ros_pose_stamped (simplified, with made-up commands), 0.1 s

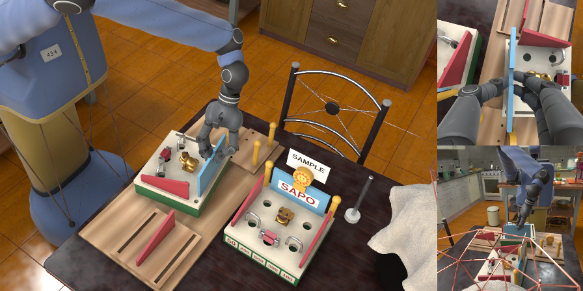R 793 -35 173, 0 -35 -94, -99 -12 5, 2, tips 0 -12 176, 15 12 178, -15 12 178. Base. Camera 1229 -756 1139, -34 58 -74, 84 54 3
pose: {position: {x: 0.7925, y: -0.0351, z: 0.1735}, orientation: {x: 0.741, y: -0.648, z: 0.116, w: 0.133}}
gripper: {position: 0.0020}
thumb: {thumb_x: 0.0000, thumb_y: -0.0121, thumb_z: 0.1759}
index: {index_x: 0.0152, index_y: 0.0124, index_z: 0.1778}
middle: {middle_x: -0.0152, middle_y: 0.0124, middle_z: 0.1776}
base: {forward: 0.0000, left: 0.0000, turn_left: 0.000}

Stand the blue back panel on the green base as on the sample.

pose: {position: {x: 0.7913, y: -0.0318, z: 0.1652}, orientation: {x: 0.738, y: -0.647, z: 0.129, w: 0.143}}
gripper: {position: 0.0000}
thumb: {thumb_x: 0.0000, thumb_y: 0.0092, thumb_z: 0.1651}
index: {index_x: 0.0152, index_y: -0.0054, index_z: 0.1699}
middle: {middle_x: -0.0152, middle_y: -0.0046, middle_z: 0.1705}
